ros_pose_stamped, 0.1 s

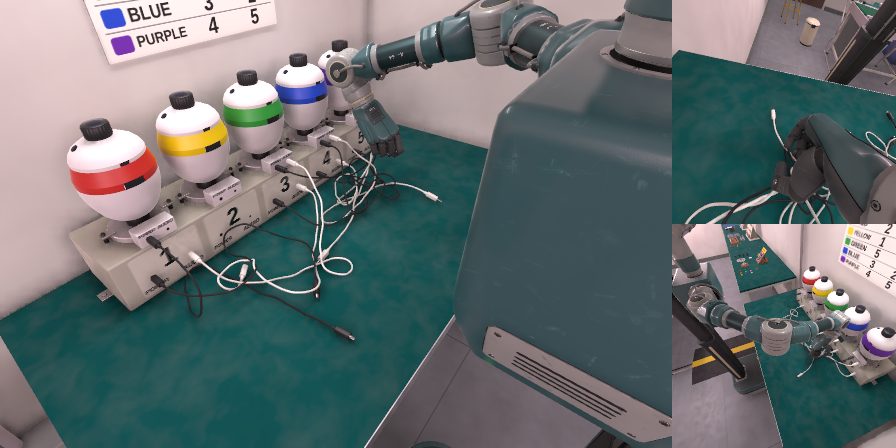R 505 -426 103, 9 -36 -93, -93 29 -20, 11, tips 17 28 107, 17 66 108, 6 44 74, -10 40 66, -22 39 60. Base. Camera 63 287 538, 51 -59 -62, -77 -64 -3
pose: {position: {x: 0.5047, y: -0.4260, z: 0.1034}, orientation: {x: 0.568, y: -0.801, z: 0.176, w: 0.071}}
gripper: {position: 0.0114}
thumb: {thumb_x: 0.0172, thumb_y: 0.0282, thumb_z: 0.1067}
index: {index_x: 0.0174, index_y: 0.0658, index_z: 0.1079}
middle: {middle_x: 0.0063, middle_y: 0.0436, middle_z: 0.0741}
ring: {ring_x: -0.0099, ring_y: 0.0402, ring_z: 0.0658}
little: {little_x: -0.0217, little_y: 0.0394, little_z: 0.0598}
base: {forward: 0.0000, left: 0.0000, turn_left: 0.000}

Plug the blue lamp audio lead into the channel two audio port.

pose: {position: {x: 0.4739, y: -0.4315, z: 0.0945}, orientation: {x: 0.433, y: -0.880, z: 0.148, w: 0.127}}
gripper: {position: 0.0115}
thumb: {thumb_x: 0.0174, thumb_y: 0.0280, thumb_z: 0.1068}
index: {index_x: 0.0174, index_y: 0.0659, index_z: 0.1080}
middle: {middle_x: 0.0063, middle_y: 0.0437, middle_z: 0.0738}
ring: {ring_x: -0.0099, ring_y: 0.0403, ring_z: 0.0656}
little: {little_x: -0.0215, little_y: 0.0394, little_z: 0.0598}
base: {forward: 0.0000, left: 0.0001, turn_left: 0.000}
